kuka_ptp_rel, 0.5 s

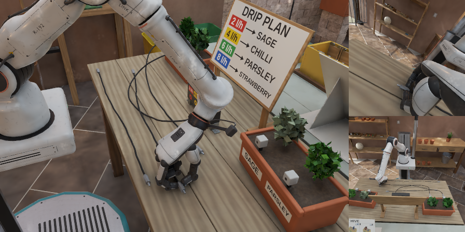R joints 23 45 97 -47 85 150, 443 -288 -1, 1 -18 -98, -100 1 -1, 0, tips 24 51 154, 26 82 156, 9 61 96, -14 57 86, -30 57 78. Torso joints 518. Base. Camera 211 -817 683, 31 75 -59, 92 -38 0

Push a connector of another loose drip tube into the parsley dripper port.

PTP_REL {A1 -0.05, A2 -3.48, A3 0.60, A4 -1.75, A5 2.92, A6 -3.35}
SET_middle({middle_x 0.1, middle_y 1.2, middle_z -4.7})
SET_ring({ring_x -0.7, ring_y 1.9, ring_z -4.5})
SET_little({little_x -0.7, little_y 1.3, little_z -3.6})
